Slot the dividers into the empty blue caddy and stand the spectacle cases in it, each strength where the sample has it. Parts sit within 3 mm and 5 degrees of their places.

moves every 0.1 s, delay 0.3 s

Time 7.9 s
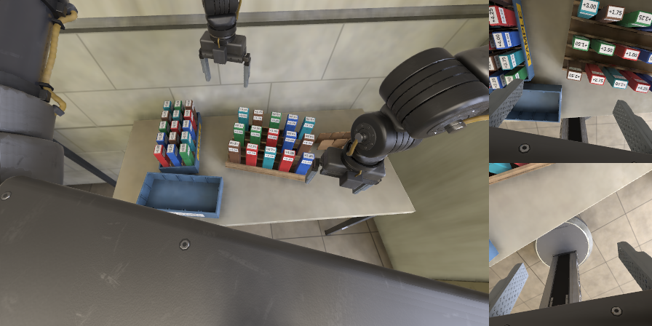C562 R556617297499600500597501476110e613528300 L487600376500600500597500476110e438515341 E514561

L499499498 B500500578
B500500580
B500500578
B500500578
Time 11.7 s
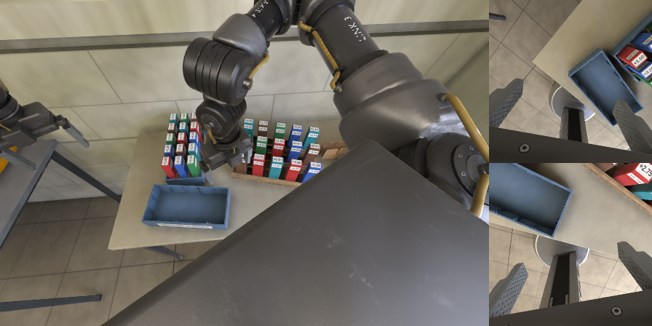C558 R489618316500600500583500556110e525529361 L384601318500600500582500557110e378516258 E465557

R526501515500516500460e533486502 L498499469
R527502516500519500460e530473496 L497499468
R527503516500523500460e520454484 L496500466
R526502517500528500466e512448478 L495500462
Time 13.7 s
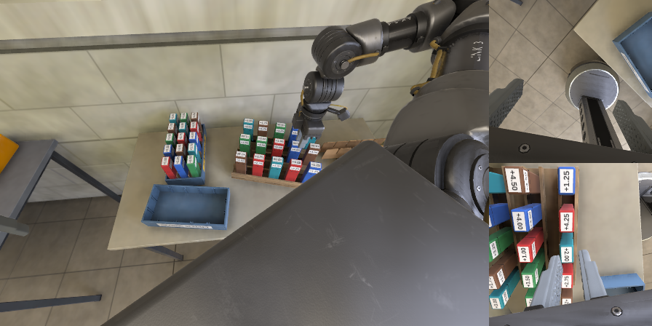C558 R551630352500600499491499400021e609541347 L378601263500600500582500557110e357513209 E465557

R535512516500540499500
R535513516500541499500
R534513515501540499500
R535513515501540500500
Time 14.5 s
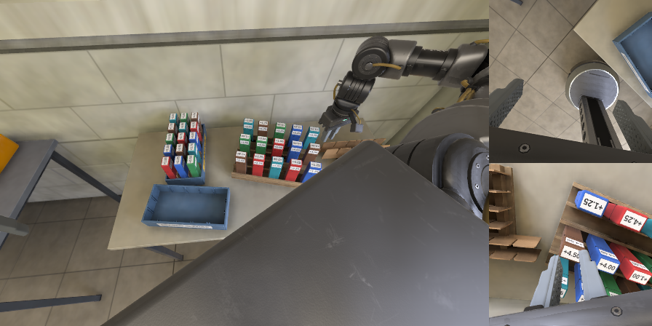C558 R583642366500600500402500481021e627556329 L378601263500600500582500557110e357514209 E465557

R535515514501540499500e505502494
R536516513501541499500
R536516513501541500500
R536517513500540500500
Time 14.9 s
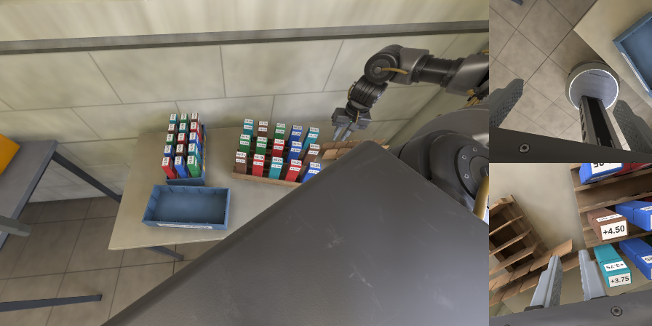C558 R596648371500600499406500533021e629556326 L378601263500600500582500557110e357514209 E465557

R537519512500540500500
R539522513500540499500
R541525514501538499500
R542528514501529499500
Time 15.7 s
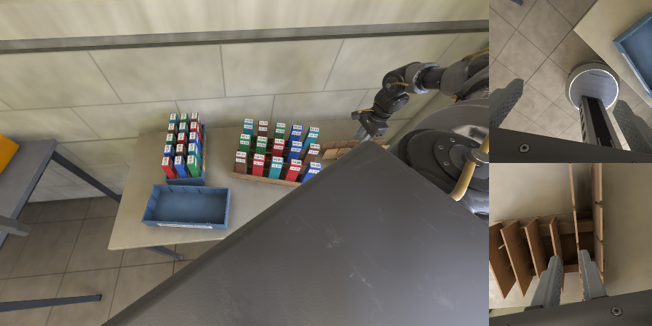C558 R629666382500600500487500599021e622559335 L378601263500600500582500557110e357514209 E465557

Re499503502
hold
hold
R500509501
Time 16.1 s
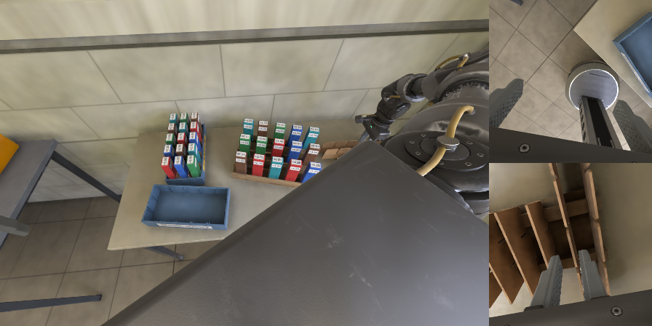C558 R635674384500600500492500600021e619562337 L378601263500600500582500557110e357514209 E465557

R501519503499500500500
R501527502
R500530501
R500526500
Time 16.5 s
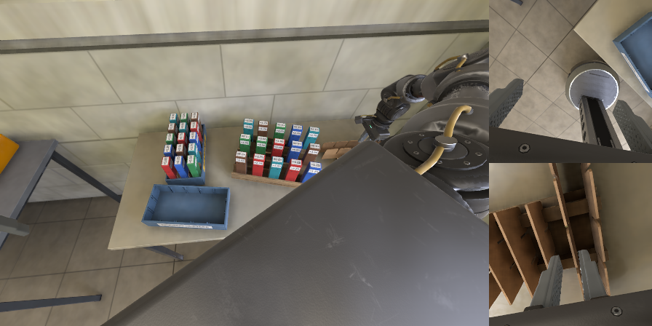C558 R635677385500600500491500600021e616565340 L378601264500600500582500557110e357514209 E465557

R500517499
R500508499
hold
hold
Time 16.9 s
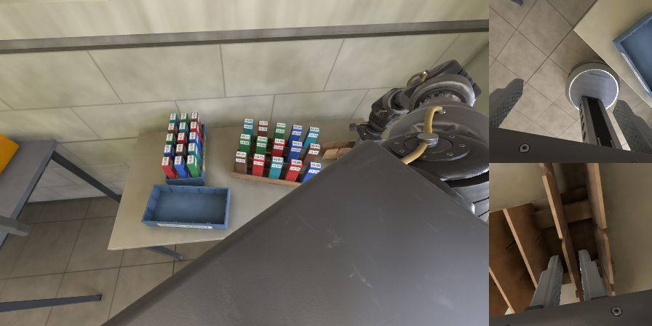C558 R635687384500600499491501600021e611574342 L378601263500600500582500557110e357514209 E465557

R500500500500500500478
hold
hold
hold
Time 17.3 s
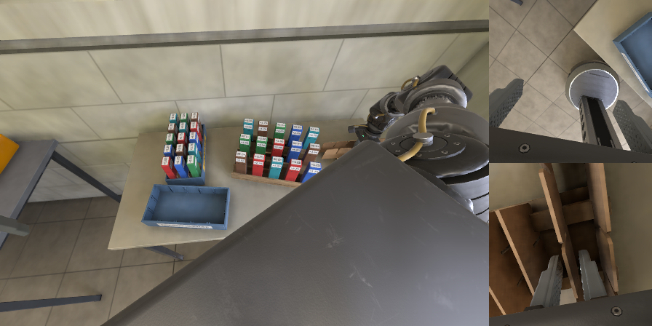C558 R635689385500600499491501600021e611575342 L378601263500600500582500557110e357514209 E465557

hold
hold
R500488500
R500474500
R500456500
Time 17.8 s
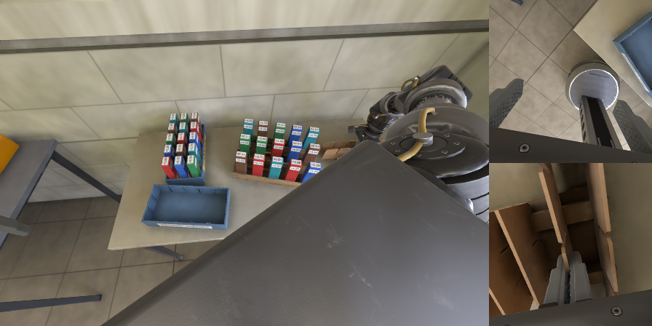C558 R635689385500600499491501600002e611575342 L378601263500600500582500557110e357514209 E465557

R497445499500500500500
R489439497
R479439496
R467446495
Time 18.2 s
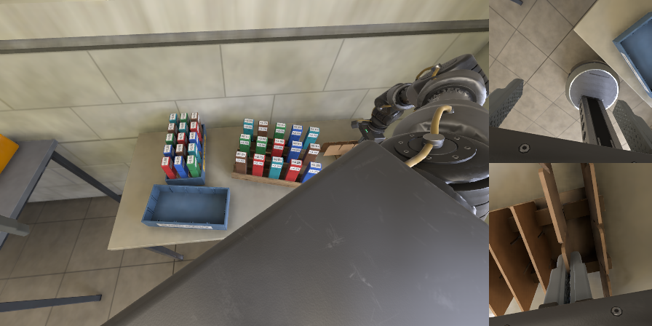C558 R635672385500600500492500600002e619562338 L378601263500600500582500557110e357514209 E465557

R456452494
R448460492
R443469490500501500500
R439477489500502500500
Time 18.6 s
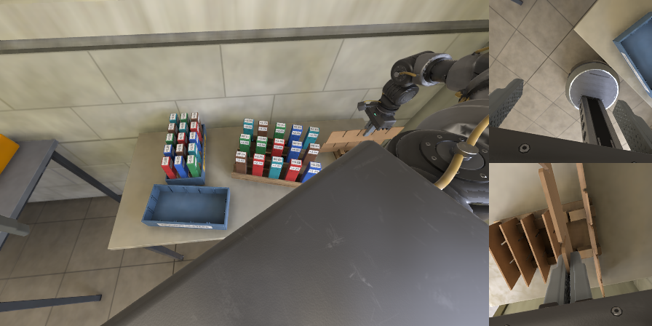C558 R624651383500600500492500600002e628555328 L378601264500600500582500557110e357514209 E465557

R436482488
R435487487499502501500
R435491485
R435495484
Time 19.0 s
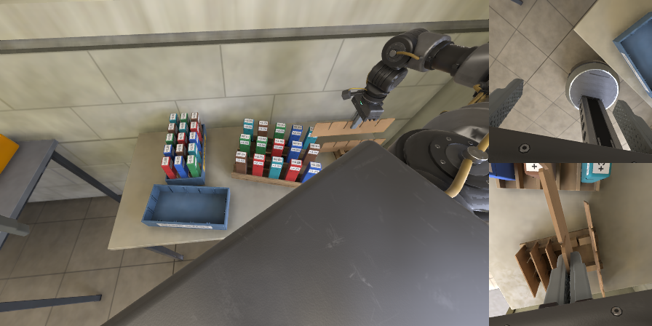C558 R600639379501600501493499600002e627553329 L378601263500600500582500557110e357514209 E465557

R435498482500502500500e472497530 Le500500500
R434500481e466495533
R434501480499502501500e460493534
R435504478e453487535 Le500499499
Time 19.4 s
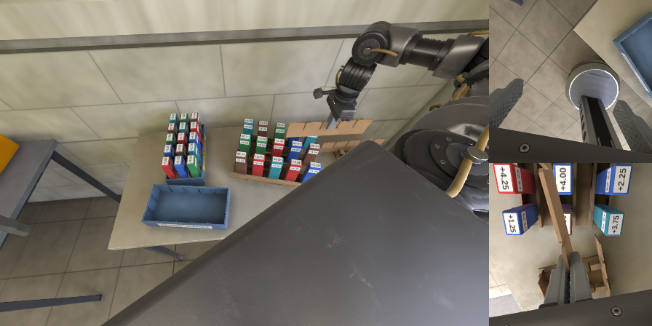C558 R570636371501600500495500600002e618553340 L378601263500600500582500557110e357514209 E465557

R436505478499501501500e447482535
R438506478500502500500e441489532 Le500502500
R438509476e435498529
R440510475500501500500e435503524
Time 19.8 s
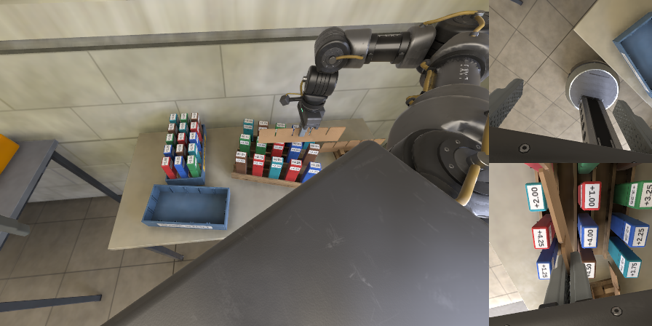C558 R546637364500600500497500600002e598548355 L378601263500600500582500557110e357513209 E465557

R439509474500501501500e433504519
R440511473500502501500e430508513
R441513472e429509508
R442514472
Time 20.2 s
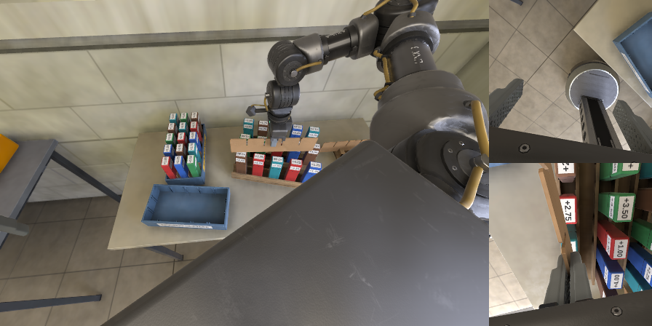C558 R520640354501600500499500600002e570548365 L378601263500600500582500557110e357514209 E465557

R442514472500501501500
R443516471500502500500
R444517470500502500500e433515485
R445518468e438517481
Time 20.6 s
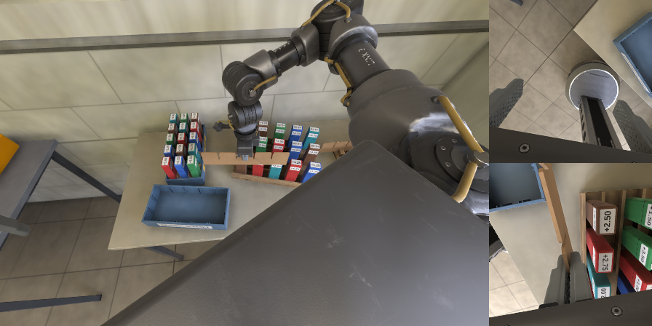C558 R494646342500600500501500600002e539553367 L378601263500600500582500557110e357514209 E465557

R446518468500501501500e443518477
R447521468500501501500e444519472
R448523468500501501500e447521468
R452524470e454521467
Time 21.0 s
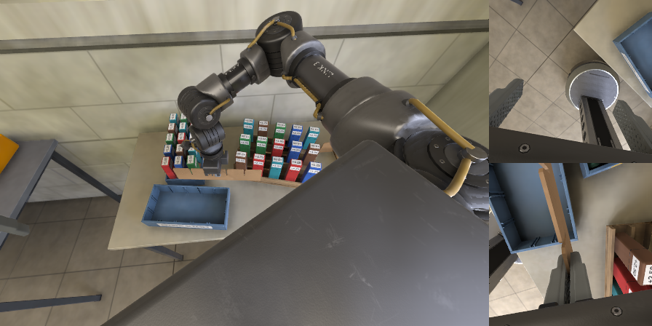C558 R471654329501600500504500600002e512560359 L378601263500600500582500557110e357514209 E465557

R458525472e460519467
R470523480e473518474
R483517489e485514483
R494510496
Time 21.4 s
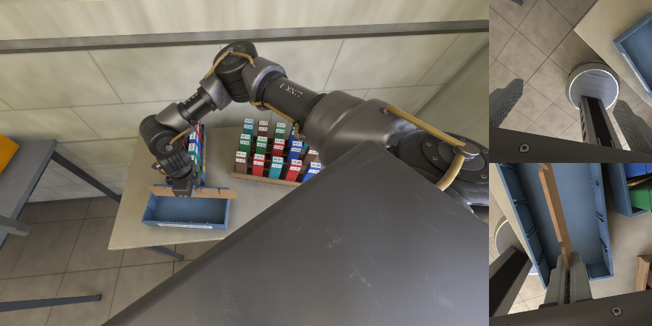C558 R449664316500600499505501600002e492569345 L378601263500600500582500557110e357514209 E465557

hold
R501500501500501500500
hold
hold
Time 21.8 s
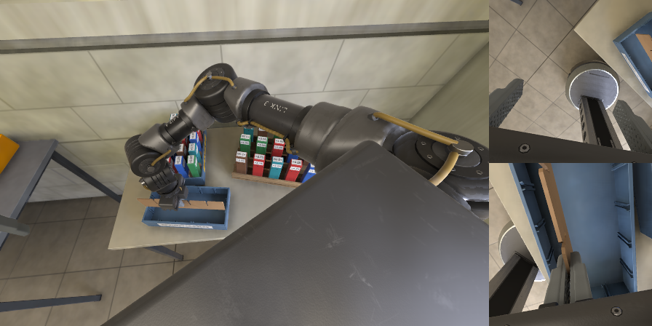C558 R442670312500600500505500600002e488573341 L378601263500600500582500557110e357514209 E465557

R499505498500499502500
R499509497501499504500
R500510499
R501509500
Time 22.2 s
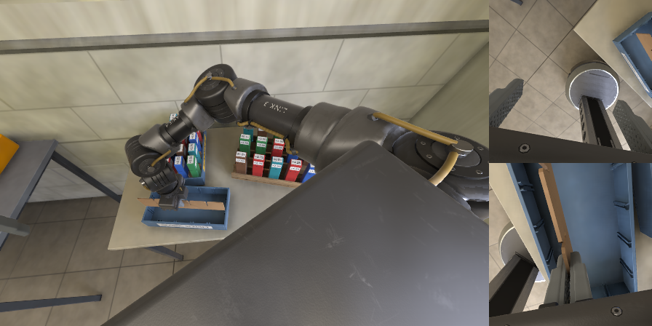C558 R442671311499600500506500600002e488574341 L378601263500600500582500557110e357514209 E465557

R502507500
R502505499
R501505500
R501507500
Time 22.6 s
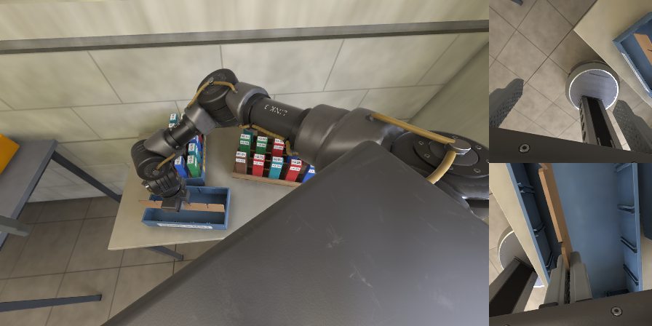C558 R442675311497600501505500600002e489577340 L378601263500600500582500557110e357514209 E465557

R500509500500500499500
R499511500500500498500
R498515500500500497500
R499518500
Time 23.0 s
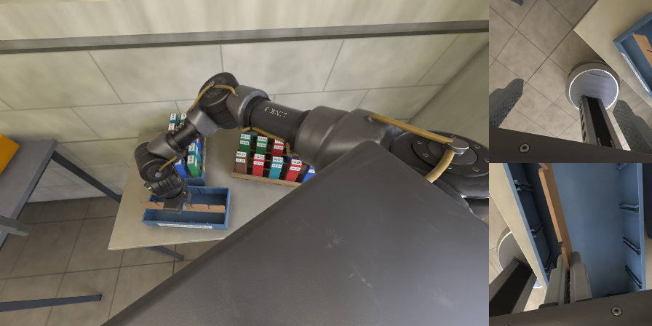C558 R442677311497600501505499600002e489579339 L378601263500600500582500557110e357514209 E465557

R499519500500500499500
R500517500
R501513500
R501509499
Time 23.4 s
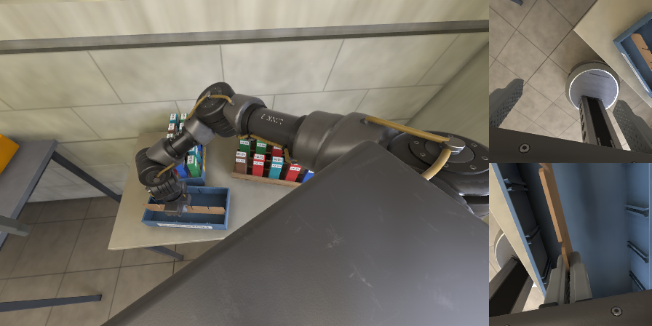C558 R442684311500600501505499600002e487583335 L378601263500600500582500557110e357514209 E465557

R500506499
R500504499
hold
hold
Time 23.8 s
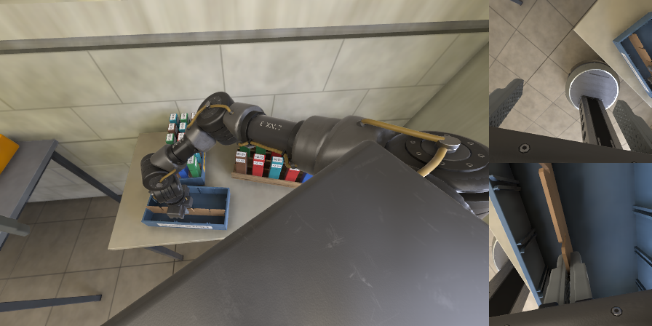C558 R442689311500600501505499600002e487587334 L378601263500600500582500557110e357514209 E465557

R500501499499500500519
hold
hold
hold
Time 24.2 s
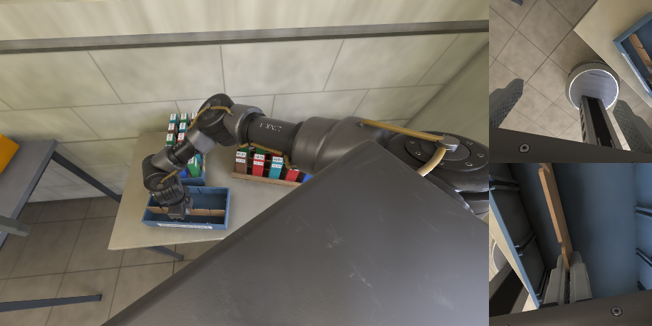C558 R442690311500600500505500600002e487587334 L378601263500600500582500557110e357514209 E465557

hold
hold
R501497501
R501487501e498489505
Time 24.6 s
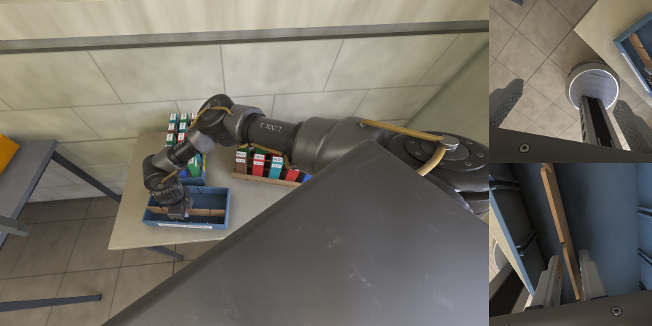C558 R442690311500600500505500600021e487587334 L378601263500600500582500557110e357514209 E465557

R501476501
R503465502
R510459504
R527461511
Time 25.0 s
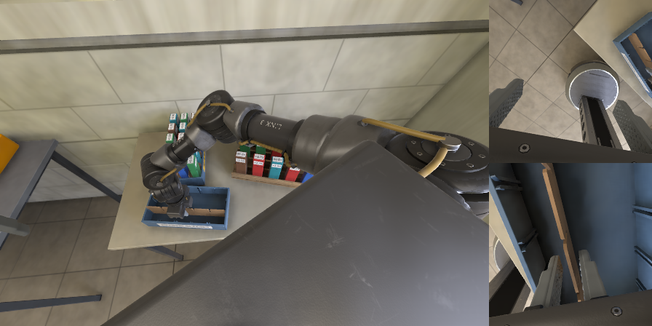C558 R442685311500600500505500600021e487583336 L378601263500600500582500557110e357514209 E465557

R544469519e535475536
R555477524500499499500e542478536
R559482526e550483535
R560485526500499500500e555485532
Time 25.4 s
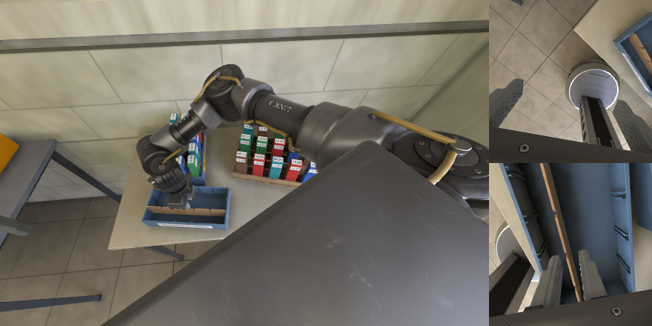C558 R452669316499600500505500600021e496572348 L378601264500600500582500557110e358514209 E465557

R561488526500499500500
R562490527499498499500
R561491527
R561492526500499499500
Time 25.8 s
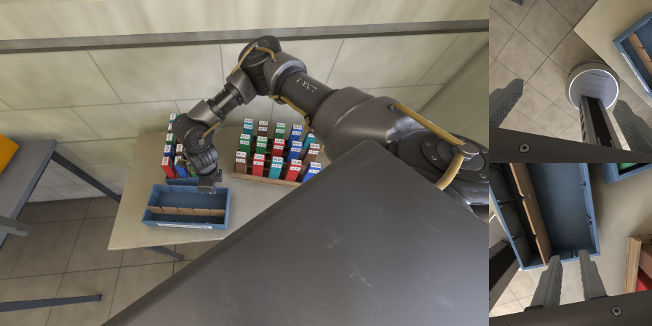C558 R477662326499600501504499600021e519565361 L378601263500600500582500557110e357514209 E465557

R561494526500499500500e570488508
R560495526500498500500
R560494526
R561496525500499499500
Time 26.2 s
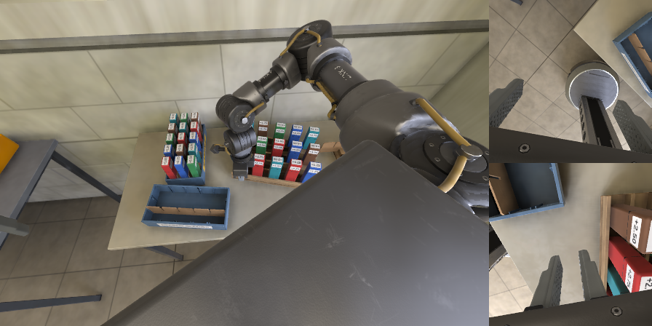C558 R503659338500600500502500600021e548561367 L378601263500600500582500557110e357514209 E465557

R560497526500499499500
R560497527500499500500e569491477
R560498526500498500500
R561499526
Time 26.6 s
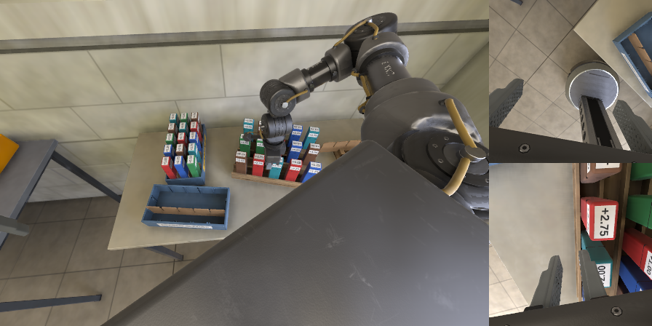C558 R529657349500600500499500600021e580558362 L378601263500600500582500557110e357514209 E465557

R561499526
R560500526500498500500
R561501527
R560502527
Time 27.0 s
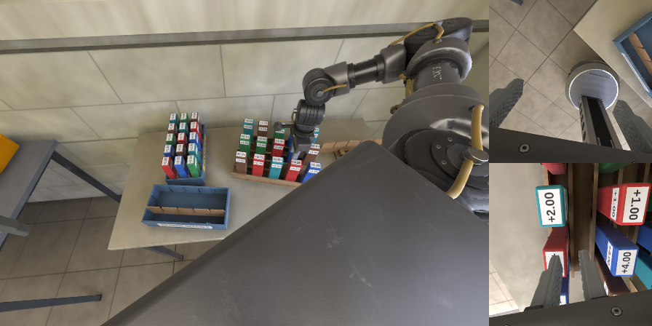C558 R555657360500600500498500600021e606556349 L378601263500600500582500557110e357514209 E465557

R560503526501499499500
R560504527501498499500
R560505526500498499500
R560507526500498500500
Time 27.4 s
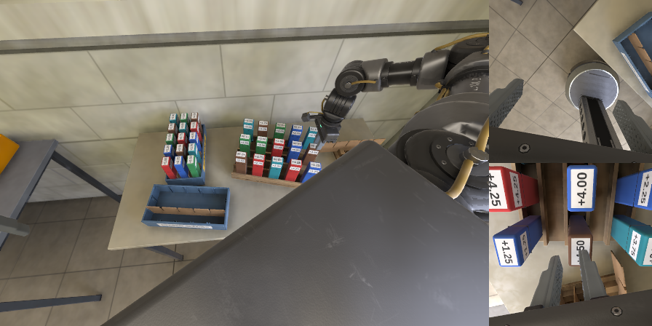C558 R581657372499600500496500600021e620556337 L378601263500600500582500557110e357514209 E465557

R559509526
R560511527501499499500
R558514527501499499500
R554519525500499499500
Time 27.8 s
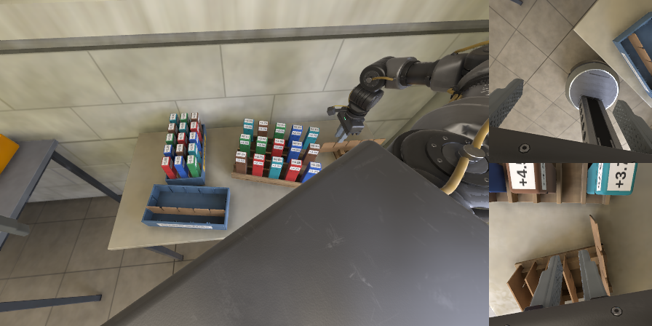C558 R607660383499600499493501600021e623556334 L378601263500600500582500557110e357514209 E465557

R545523521
R529524514
R515522508
R505514503
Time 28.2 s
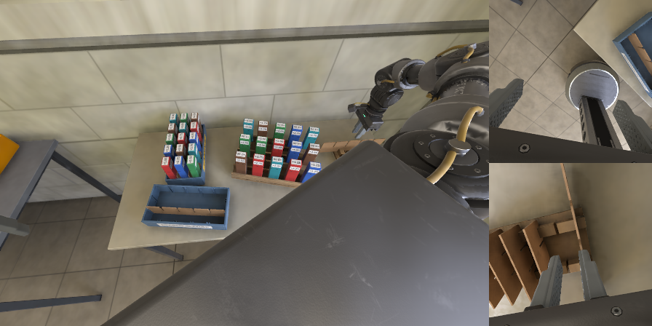C558 R632669393500600499492501600021e614563342 L378601263500600500582500557110e357514209 E465557

hold
hold
hold
hold
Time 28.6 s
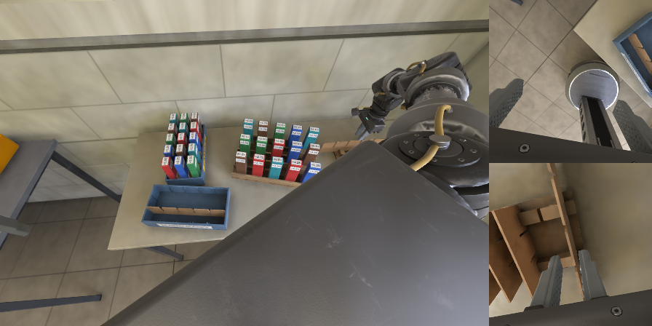C558 R635674394500600499492501600021e609570345 L378601263500600500582500557110e357514209 E465557

hold
hold
R499500500
hold
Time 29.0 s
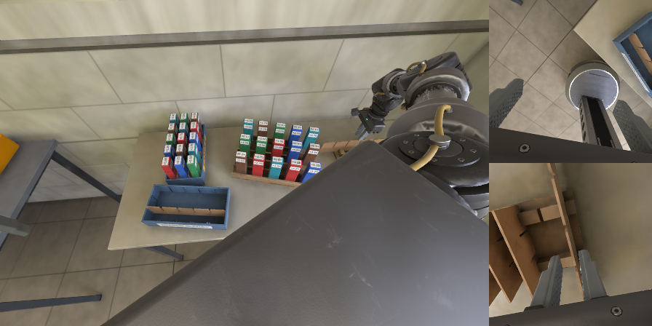C558 R635674395500600500492500600021e609570345 L378601263500600500582500557110e357514209 E465557

R499500500
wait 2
R500509500
R500519500501499500500
R500527501
R501530500
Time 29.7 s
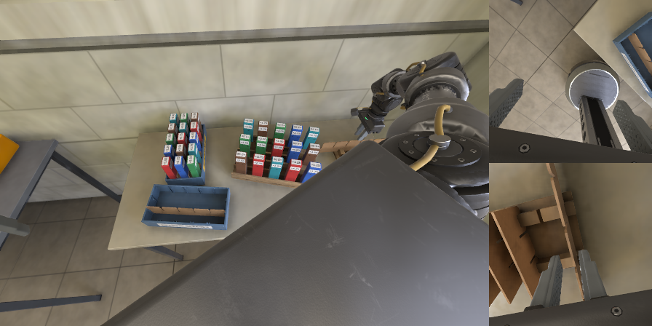C558 R634674395500600500492500600021e608571346 L378601263500600500582500557110e357514209 E465557

R500526500
R500518500
R500509499500500500500
hold
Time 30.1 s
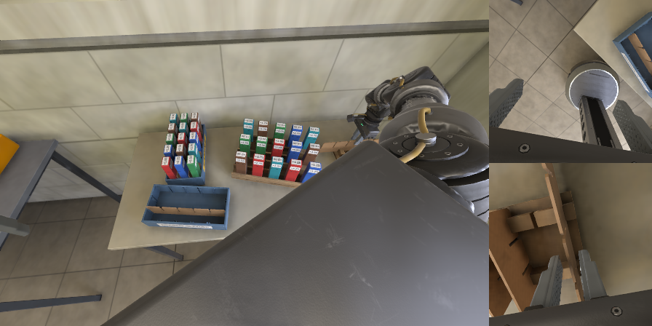C558 R634686395500600500491500600021e602583346 L378601263500600500582500557110e357514209 E465557

hold
R500500500500500500478
R500500501
hold
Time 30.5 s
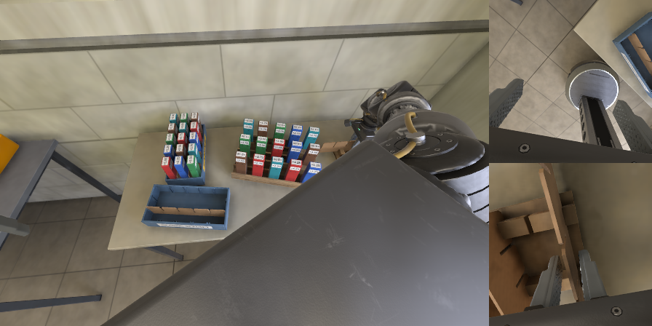C558 R634689395500600500491500600021e600587346 L378601263500600500582500557110e357514209 E465557

hold
hold
hold
hold
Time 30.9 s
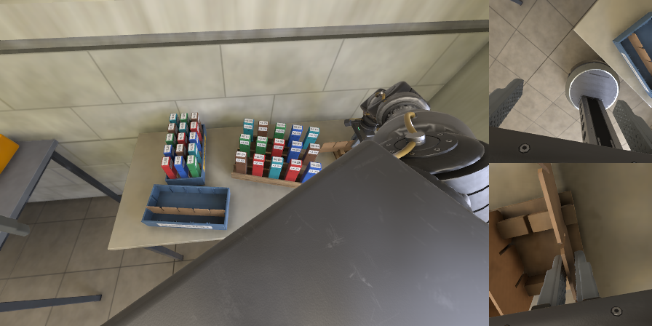C558 R634689395500600500491500600003e600587346 L378601263500600500582500557110e357514209 E465557

hold
hold
hold
R501499500
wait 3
R500488500
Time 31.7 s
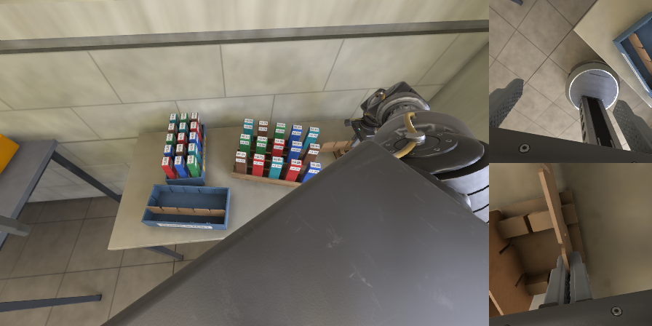C558 R635689395500600500491500600002e600587346 L378601263500600500582500557110e357514209 E465557

R500474500
R500457500
R500445499
R500438499
R499436499
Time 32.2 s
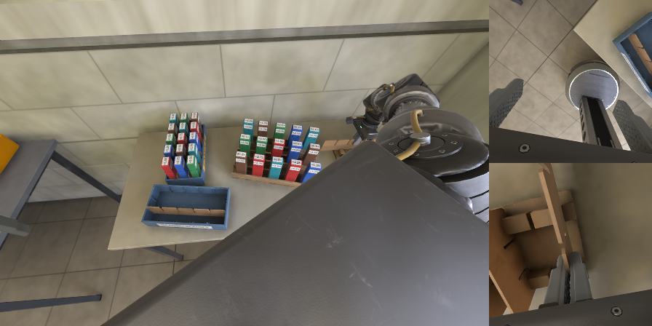C558 R635682395500600500491500600002e606575346 L378601263500600500582500557110e357514209 E465557

R499441499
R498448498
R491460496
R480471493
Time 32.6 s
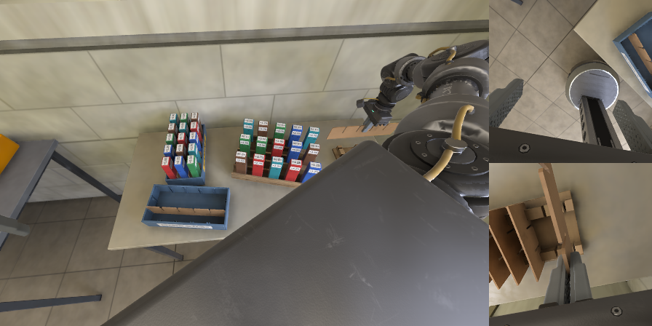C558 R635656395500600501491499600002e616558341 L378601263500600500582500557110e357514209 E465557

R463479487
R449484482500501500500
R441488478
R440490477500501501500
